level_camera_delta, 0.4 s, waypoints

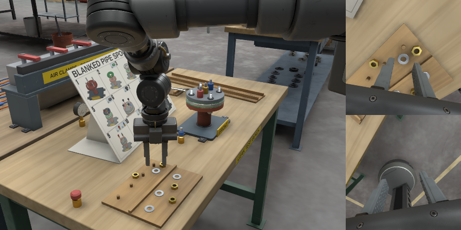R 553 223 1174, 0 100 0, 94 0 35, 57. L -46 496 765, 0 100 0, 100 0 7, 33. Base. Camera 541, 0 42 91, 100 0 0

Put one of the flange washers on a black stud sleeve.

R500500500 L500523501 B500500500
